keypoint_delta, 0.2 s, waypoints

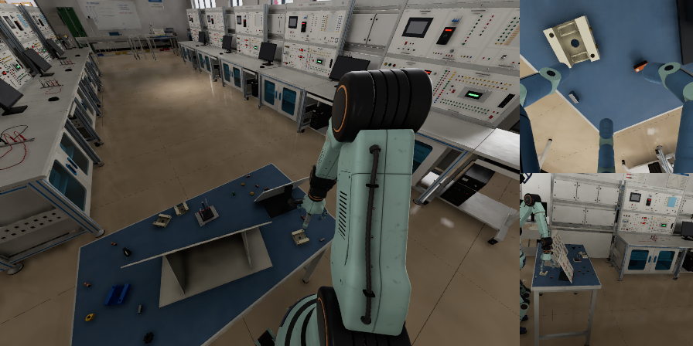R 212 659 425, 0 100 0, 48 0 88, 83, tips 0 -50 147, 43 25 147, -43 25 147. Base. Camera 748, 0 68 74, 100 0 0

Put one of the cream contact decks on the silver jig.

R500500500497500496502500504t500500500i500500500m500500500 B498506501
